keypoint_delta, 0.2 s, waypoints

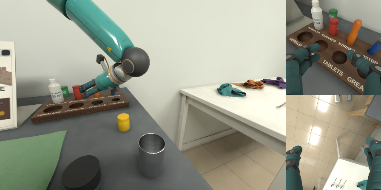R 341 -134 -34, 0 100 0, -70 0 72, 126, tips 0 -75 146, 12 74 147, -12 74 147. L -186 136 411, -72 48 51, 57 -1 82, 54, tips 0 36 146, 12 -35 147, -12 -35 147. Base. Head 46 21. Camera 1077, 0 35 94, 100 0 0

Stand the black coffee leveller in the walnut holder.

R500500500 L511487487484513482498513461t500503500i500497500m500497500 B500500500
